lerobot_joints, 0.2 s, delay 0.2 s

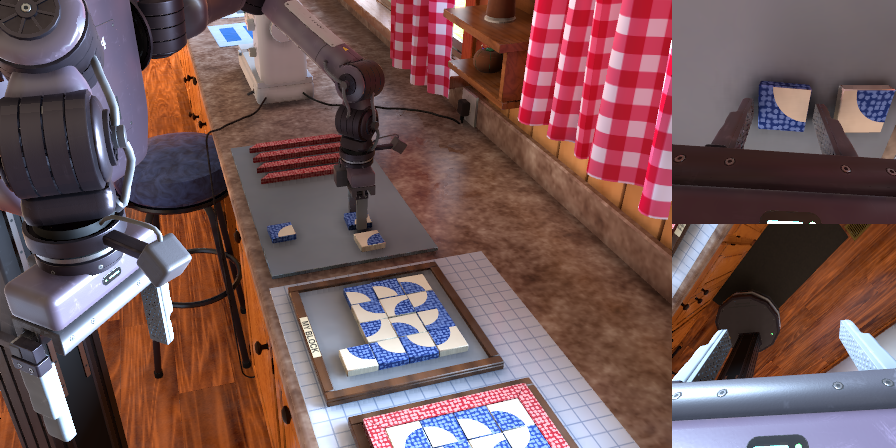R joints -22 140 24 102 -71 43 130, 468 -335 361, 0 0 -100, 0 -100 0, 110. L joints 87 93 -118 106 -60 -8 -41, 317 471 32, 0 0 -100, 62 -79 0, 60. Torso joints 908. Base. Camera 826 -625 762, -39 76 -53, 90 44 -2
{"right_j1.pos": -22.0, "right_j2.pos": 140.1, "right_j3.pos": 24.4, "right_j4.pos": 101.6, "right_j5.pos": -71.1, "right_j6.pos": 42.7, "right_j7.pos": 129.9, "right_grip.pos": 100, "left_j1.pos": 87.0, "left_j2.pos": 93.2, "left_j3.pos": -117.6, "left_j4.pos": 106.0, "left_j5.pos": -60.0, "left_j6.pos": -8.0, "left_j7.pos": -41.2, "left_grip.pos": 54, "t1.pos": 907.7, "forward.pos": 0.0, "left.pos": 0.0, "turn_left.pos": 0.0}

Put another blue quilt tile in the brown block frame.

{"right_j1.pos": -22.0, "right_j2.pos": 140.1, "right_j3.pos": 24.4, "right_j4.pos": 101.6, "right_j5.pos": -71.1, "right_j6.pos": 42.7, "right_j7.pos": 129.9, "right_grip.pos": 100, "left_j1.pos": 87.0, "left_j2.pos": 93.1, "left_j3.pos": -117.6, "left_j4.pos": 105.9, "left_j5.pos": -60.1, "left_j6.pos": -7.9, "left_j7.pos": -41.2, "left_grip.pos": 40, "t1.pos": 907.7, "forward.pos": -0.1, "left.pos": 0.1, "turn_left.pos": 0.0}
